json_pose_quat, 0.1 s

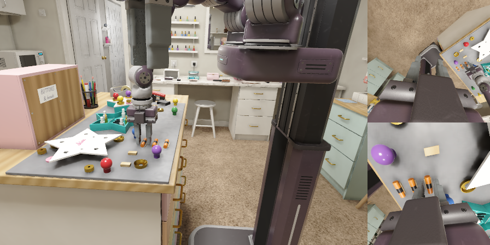R 400 58 26, 0 0 -100, 100 0 0, 27. L 293 429 329, 0 0 -100, 63 -78 0, 41. Base. Camera 227 734 348, 5 -94 -35, -100 -6 2
{"right": {"position": [0.400, 0.058, 0.026], "rotation": [0.000, -0.708, -0.707, 0.002], "gripper": 0.027}, "left": {"position": [0.293, 0.429, 0.329], "rotation": [0.001, 0.942, 0.335, 0.002], "gripper": 0.041}, "base": [0.000, 0.000, 0.000]}

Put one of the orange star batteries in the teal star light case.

{"right": {"position": [0.400, 0.058, 0.027], "rotation": [0.000, -0.709, -0.706, 0.002], "gripper": 0.008}, "left": {"gripper": 0.042}}
